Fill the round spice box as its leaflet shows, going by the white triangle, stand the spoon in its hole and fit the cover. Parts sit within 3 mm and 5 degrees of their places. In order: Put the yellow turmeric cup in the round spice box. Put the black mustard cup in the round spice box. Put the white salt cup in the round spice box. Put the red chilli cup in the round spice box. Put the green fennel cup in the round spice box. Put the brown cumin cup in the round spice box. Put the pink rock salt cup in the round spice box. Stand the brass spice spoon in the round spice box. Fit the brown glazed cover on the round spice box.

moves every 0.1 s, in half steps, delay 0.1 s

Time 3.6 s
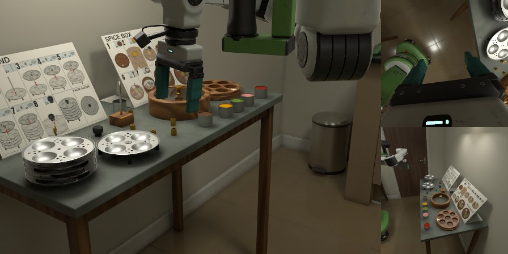C521 R490575484491600501435494576094e550527545

hold
E510504
E536514
E568526
E593536
E600538
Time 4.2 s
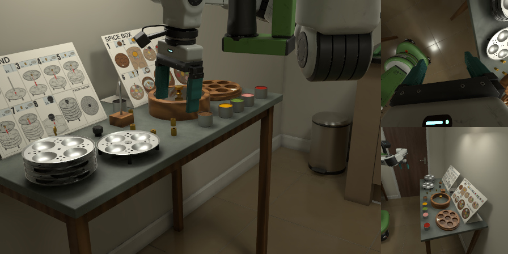C521 R490575484491600501435494576094e550527545

E585533
E554521
hold
hold
hold
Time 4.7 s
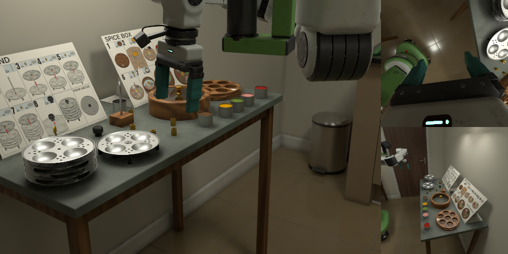C521 R490575484491600501435494576094e550527545

hold
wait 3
B503498499
B507494496
B512490494
B518486492
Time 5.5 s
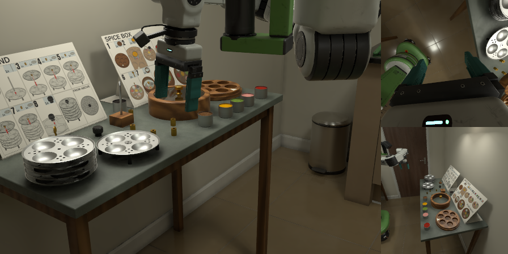C521 R490575486491600501436493576094e550527547

B522482490
B526479488
B529476486
B533473484
B536471483
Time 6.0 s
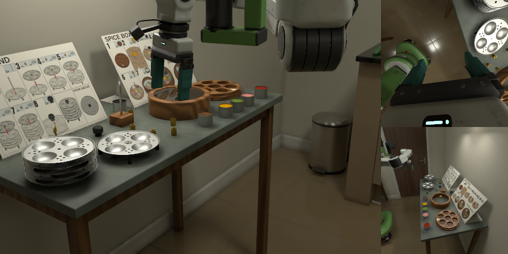C521 R485575507491600501439493579094e548527566

B537469483
B538468482
B538468481
B538469482
B537470483
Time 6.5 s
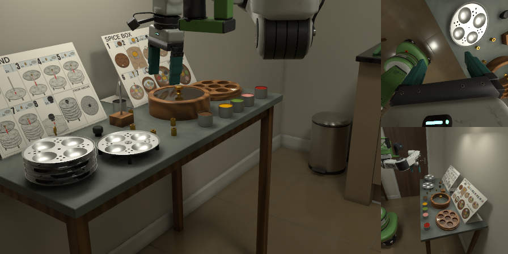C521 R480575542491600502445494583094e546527596

B535471483
B533473484
B530476486
B526479488
B522482490
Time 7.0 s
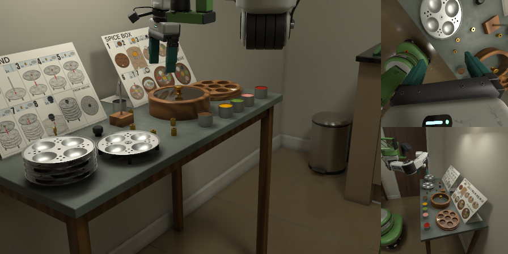C521 R477575574491600502450494586094e547527623

B517486492
B512490494
B507494497
hold
hold
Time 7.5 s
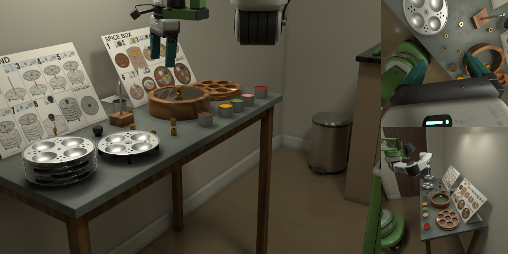C521 R477575588491600502452494588094e548527636

hold
hold
hold
R501502505500504500500
R503510515501510503500
R507518527501518505500
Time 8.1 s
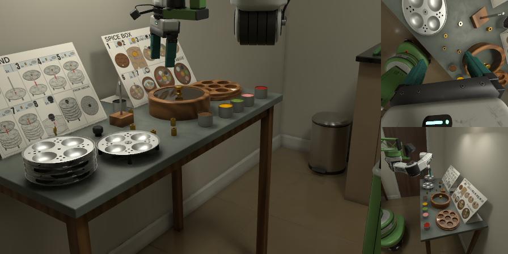C521 R477575589491600503454493589094e548527636

R512526539503526506500
R517534550504534509500
R523540560503542511500
R532546568504548514500e584528482
R540550574505552515500e593528475
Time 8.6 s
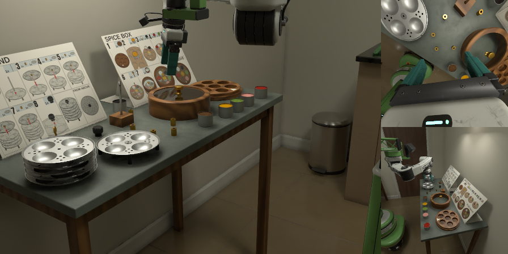C521 R481584602485598509483489598094e561532634

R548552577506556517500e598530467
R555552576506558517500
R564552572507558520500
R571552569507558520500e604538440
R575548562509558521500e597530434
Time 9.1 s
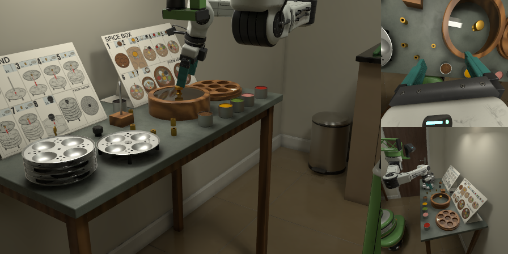C521 R495598621477594524537486592094e587542625

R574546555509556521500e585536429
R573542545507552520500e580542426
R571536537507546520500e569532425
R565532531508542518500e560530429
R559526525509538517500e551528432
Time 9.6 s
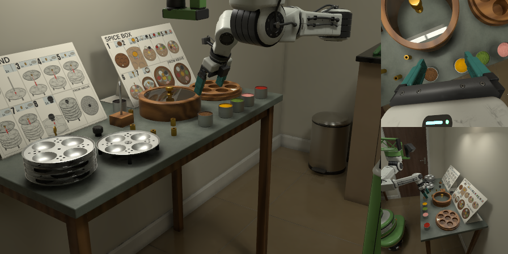C521 R515610634475588541577492563094e610552606

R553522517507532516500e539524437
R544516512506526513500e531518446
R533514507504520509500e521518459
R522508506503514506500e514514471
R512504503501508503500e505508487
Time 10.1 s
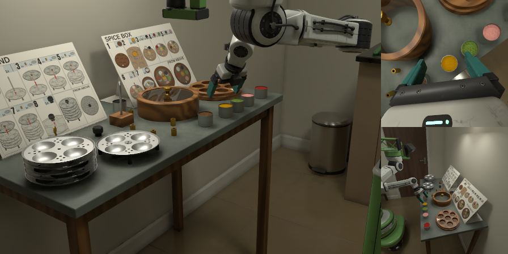C521 R526615638477582552591499542094e620558590

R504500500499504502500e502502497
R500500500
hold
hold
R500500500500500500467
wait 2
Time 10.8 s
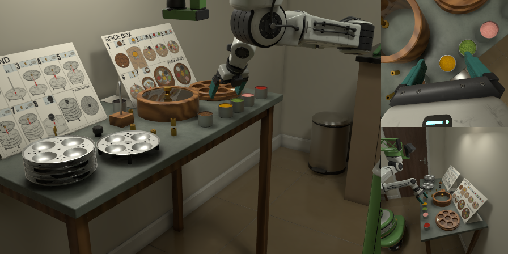C521 R527615638477582552592500539094e621559589

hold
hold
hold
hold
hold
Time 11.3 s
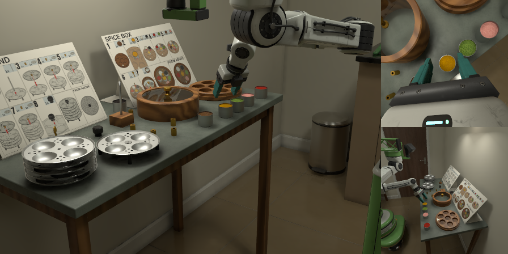C521 R527615638477582552592500539061e621559589

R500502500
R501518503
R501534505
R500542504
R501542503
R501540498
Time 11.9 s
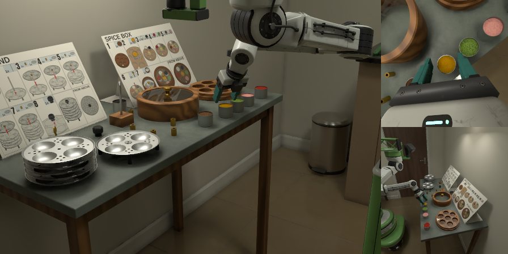C521 R527621639477582552592500539061e621563588

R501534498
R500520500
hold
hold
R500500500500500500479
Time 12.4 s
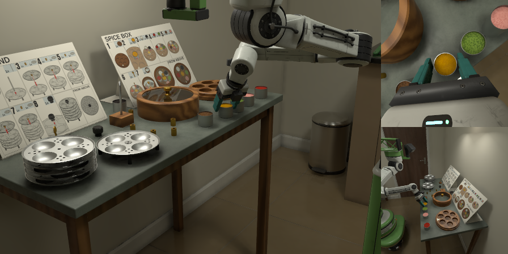C521 R527628639477582553592500539061e620567586

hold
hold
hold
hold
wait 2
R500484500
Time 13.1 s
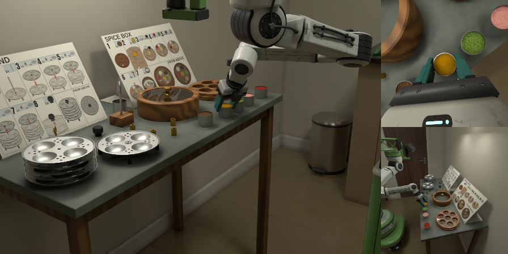C521 R527628639477582553592500539051e620567586

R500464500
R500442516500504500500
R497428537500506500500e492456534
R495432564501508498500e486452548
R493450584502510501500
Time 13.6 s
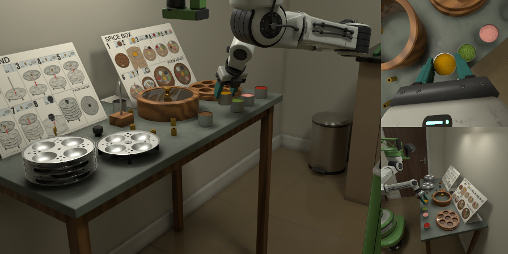C521 R527615645479582553593500537051e620561590

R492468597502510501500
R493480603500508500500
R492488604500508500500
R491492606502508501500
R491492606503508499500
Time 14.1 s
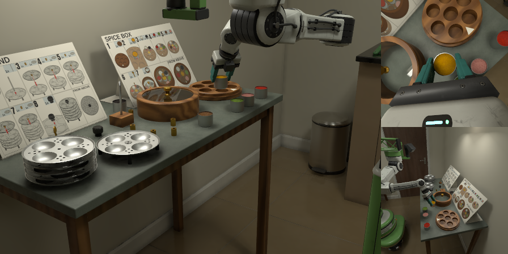C521 R525609671483582554596500529051e611555604

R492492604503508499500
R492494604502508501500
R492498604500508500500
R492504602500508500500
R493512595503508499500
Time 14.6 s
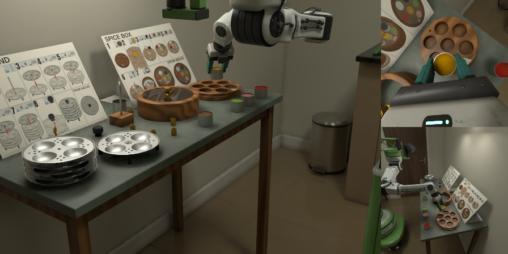C521 R523608699487582555598500522051e598554616

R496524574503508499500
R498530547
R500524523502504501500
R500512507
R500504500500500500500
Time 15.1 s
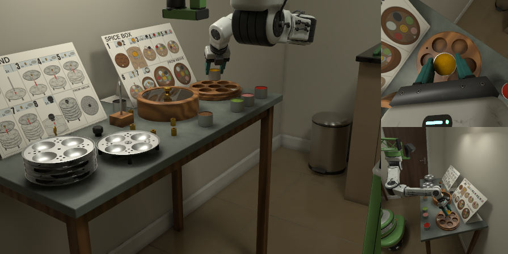C521 R522614714490582557599500516051e587557623

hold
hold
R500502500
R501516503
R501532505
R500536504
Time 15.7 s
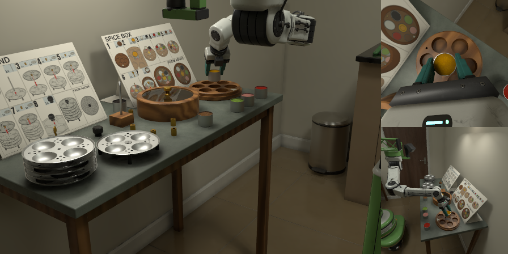C521 R522615714490582557599500517051e587558623

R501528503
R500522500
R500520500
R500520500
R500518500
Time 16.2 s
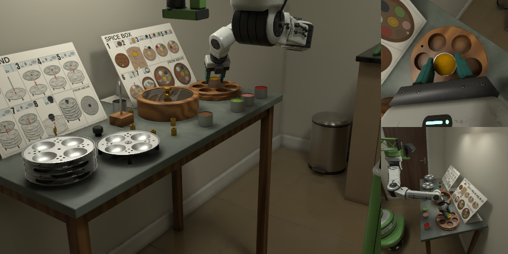C521 R522623715490582557599500517051e585562623

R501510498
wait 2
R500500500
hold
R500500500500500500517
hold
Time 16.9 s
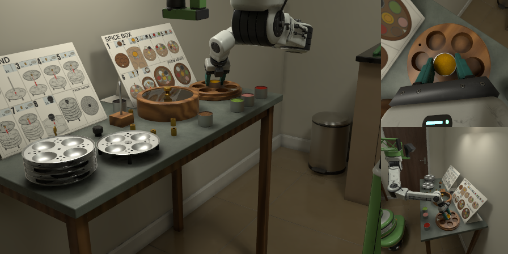C521 R522626714490582557599500517051e585564623

hold
hold
hold
hold
R498486499
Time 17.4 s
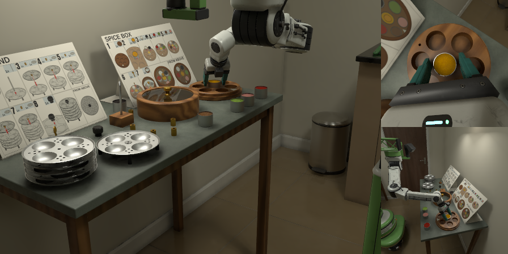C521 R522626715490582557599500517068e585564623

R497462498500498500500
R481444489500492500500
R454440471500486500500
R427450455500480500500
R409470445500476500500
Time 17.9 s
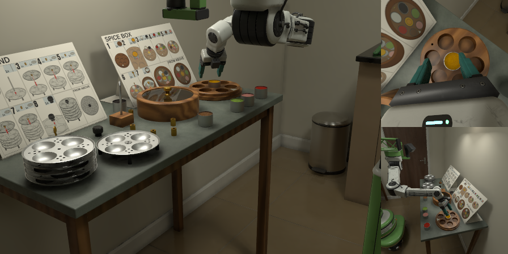C521 R515615710486582556597500524068e586559623

R404486442500476500500
R401496440500480500500
R401498440500482500500
R402500438500480500500
R404500439500480500500
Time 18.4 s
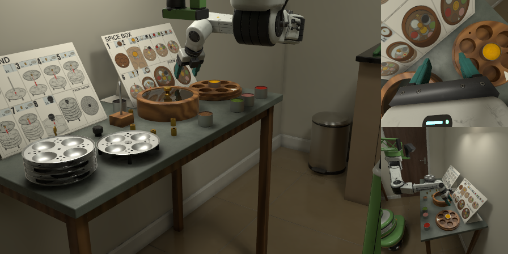C521 R489612695476582552591500542068e579557627

R404500439498482499500
R401498440498482499500
R401498440500480500500
R402498438500480500500
R405500437499482502500
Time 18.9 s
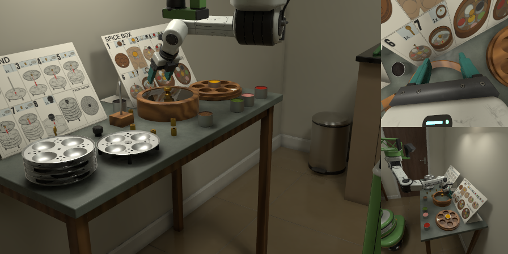C521 R463612679467582547582500558068e565557632

R404500439499480502500
R404502439500480500500
R404508439500478500500
R409516442500478500500
R428526453500482500500
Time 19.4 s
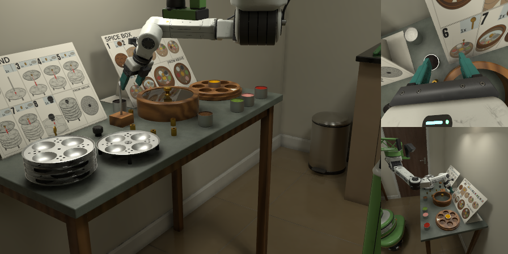C521 R438613662459582540569500572068e546558635

R452532467502486501500
R475528483
R491514495500496500500
hold
hold
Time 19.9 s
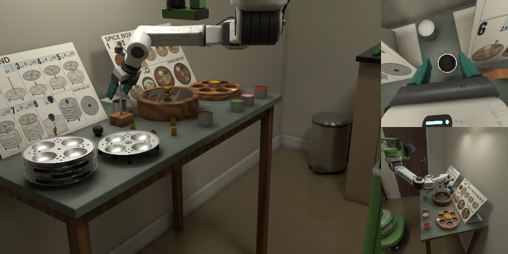C521 R429619656456582536563500578068e537562634

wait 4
R502498501
hold
hold
hold
R500514504
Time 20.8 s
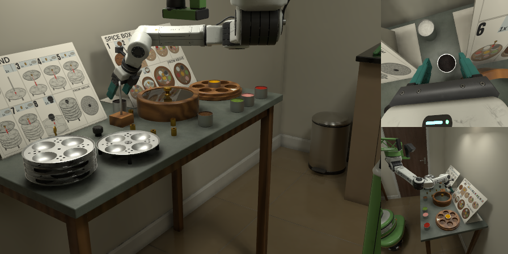C521 R429619657456582536563500578068e537562634

R500530507
R501540505
R500536500
R500520500
R500506500
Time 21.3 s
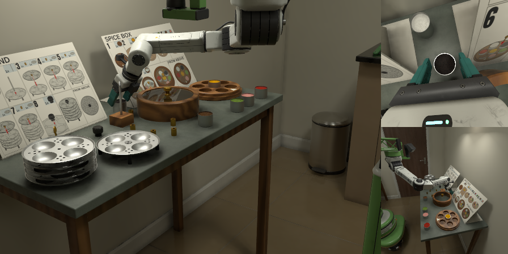C521 R429627658456582536563500578068e537566633

hold
hold
R500500500500500500472
hold
hold
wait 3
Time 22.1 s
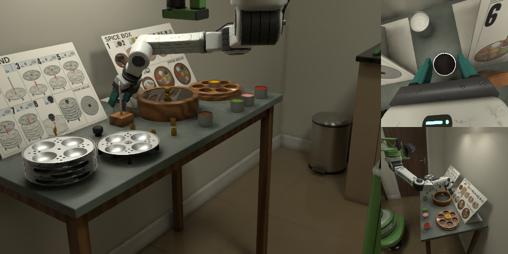C521 R429627658456582536563500578058e537566633

hold
hold
R501486498
R502462501500502500500
R506432506500506500500e507458511
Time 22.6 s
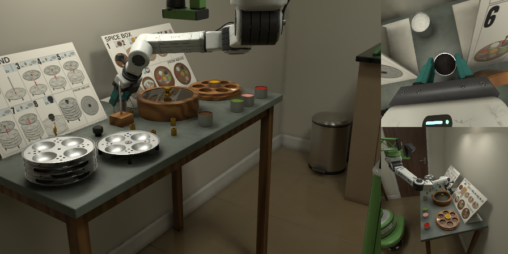C521 R429625658456582536563500578051e537566633

R514408513500512500500e511444513
R528402523500514500500e521444512
R549412540500516500500e536450509
R567436555500516500500
R579460567500516500500
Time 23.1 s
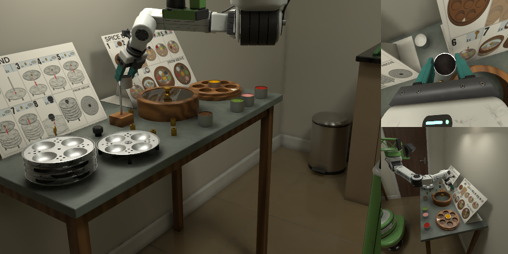C521 R437603665460582541571500570051e542553636

R585482573500516500500
R587498574500514500500
R589504573500512500500
R589508573500512500500
R588506575500512500500
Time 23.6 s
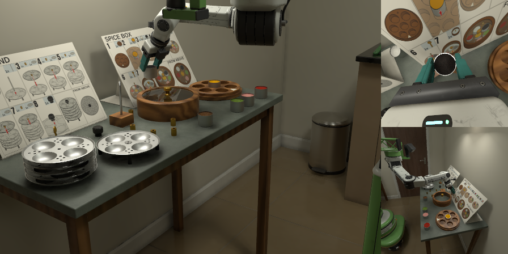C521 R460601684466582546580500560051e558551635

R588506575500512500500
R589506573500512500500
R589506573502514501500
R588506575502514501500
R588506575500512500500
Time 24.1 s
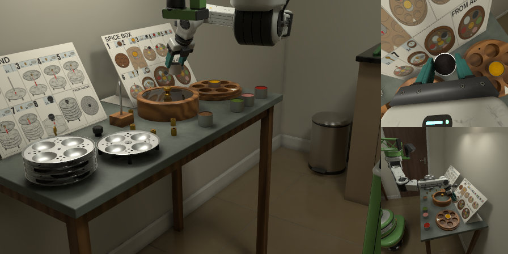C521 R483603703471582550586500550051e570553631

R589508573501512498500
R588510572500514500500
R588514572500514500500
R585522568500514500500
R567530555503512499500
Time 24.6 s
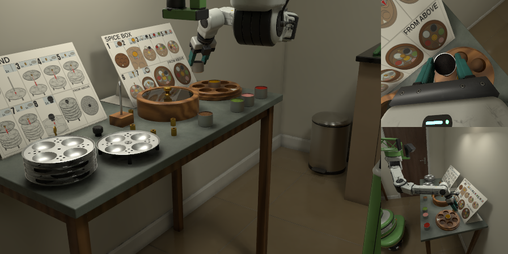C521 R506606723477582552592500540051e574555630

R543536534503510499500
R520530517
R509514505500502500500
hold
R498498499
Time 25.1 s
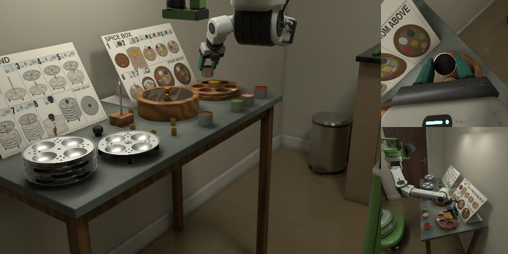C521 R515613730480582554594500535051e573558629

hold
hold
hold
R500518500
R499536502
R497540501
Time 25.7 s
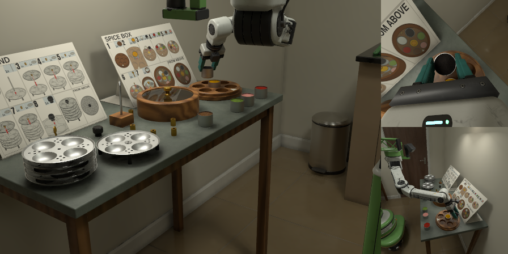C521 R515615730480582554594500535051e572559630

R498528499
R501522498
R501520498
R500520500
R500518500
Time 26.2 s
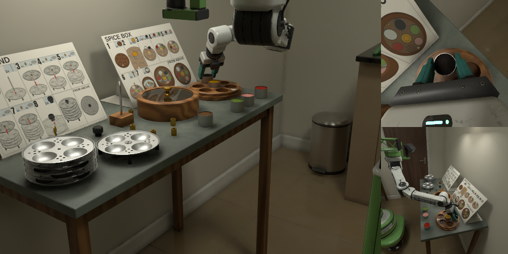C521 R515623730480582554594500535051e570563629

R500510500
hold
hold
R500500500500500500513
hold
hold
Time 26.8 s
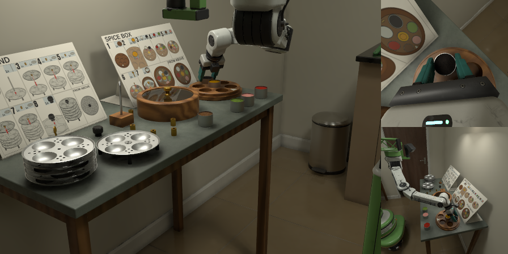C521 R515625730480582554594500535051e570565629

hold
R500494500
R498474499500498500500
R494450494500494500500
R474436473502486501500
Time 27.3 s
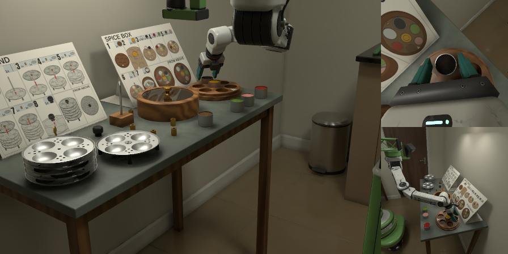C521 R514621730480582554593500536064e570564629

R449438449501478503500
R429454431501472503500
R420472423502468501500
R414486417502468501500
R415492416501472503500
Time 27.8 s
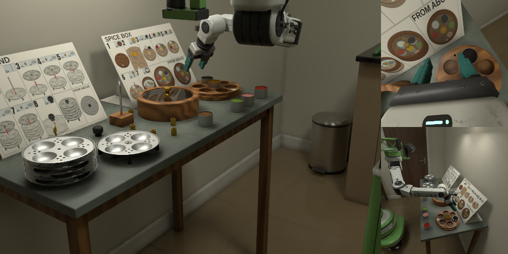C521 R498609714467581549583500556064e577559628

R414496413501474503500
R414498413501474503500
R415498416501474503500
R415496416501474503500
R415494416501474503500
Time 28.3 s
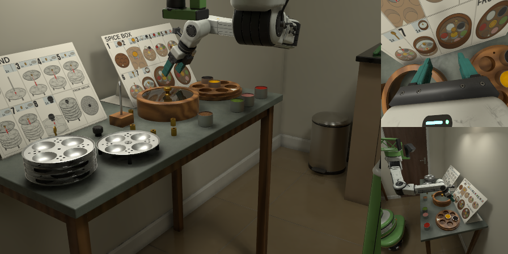C521 R476608692455579541567501574064e576561628

R416496414501474503500
R418496415502474501500
R415496416502474501500
R414496417501474503500
R413498419501474503500
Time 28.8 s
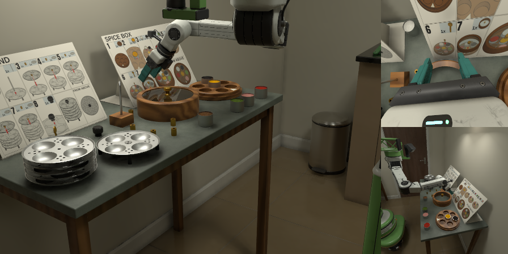C521 R453607669445578530548500588064e567561631

R411500430502474504500
R409506442503476502500
R411514466502484501500
R411520490
R416524513
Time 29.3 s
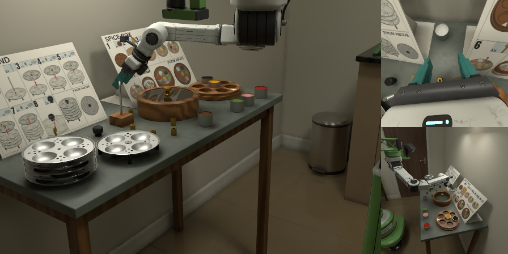C521 R430609655439577520531499595064e550563633

R419526527
R430526533
R438522531
R443520530
R444518528
